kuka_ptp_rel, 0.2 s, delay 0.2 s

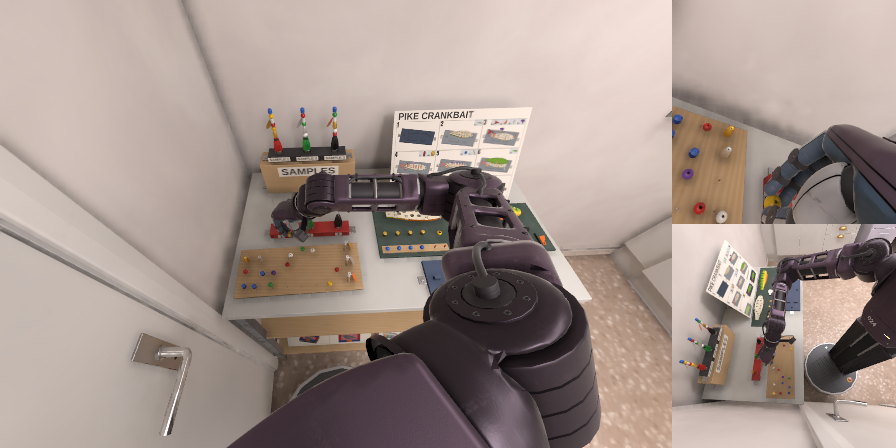R joints 47 55 -66 116 46 -56 31, 470 -142 146, 0 0 -100, 86 50 0, 6, tips 12 29 104, 20 47 105, 5 47 105, -8 34 52, -18 33 47. Torso joints 806. Base. Head -34 54. Camera 111 -44 668, 49 -33 -81, -56 -83 0

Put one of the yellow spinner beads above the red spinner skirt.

PTP_REL {A1 4.09, A2 -4.47, A3 0.66, A4 -10.29, A5 5.11, A6 -0.24, A7 -7.29}
GRIP(0.0)
